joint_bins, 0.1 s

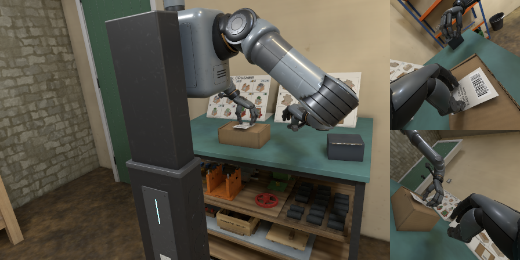R joints -27 51 -1 115 138 -29 -97, 442 -243 134, 54 46 -70, 52 48 71, 21, tips 17 28 123, 25 65 124, 6 66 125, -14 66 121. L joints 51 39 -70 95 78 -46 -27, 524 -19 96, 1 0 -100, -11 99 0, 36, tips 17 -19 124, 26 -72 124, 6 -71 124, -15 -74 121. Torso joints 760. Base. Camera -665 -506 482, 79 53 -30, 53 -84 -10

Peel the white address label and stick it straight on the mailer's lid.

127 128 129 129 128 128 128 56 128 128 128 128 128 128 128 128 128 128 128 128 129 130 129 133 127 126 131 91 128 128 128 128 128 128 128 128 128 128 128 128 128 128 128 128
